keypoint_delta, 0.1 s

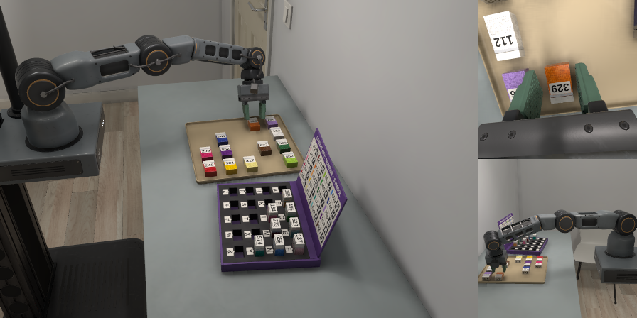R 64 748 1281, 8 91 -42, -98 -1 -20, 43. Base. Camera 804, 1 59 81, 100 -2 0

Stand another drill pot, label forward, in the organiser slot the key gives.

R501508499500500500500500500 B500500500
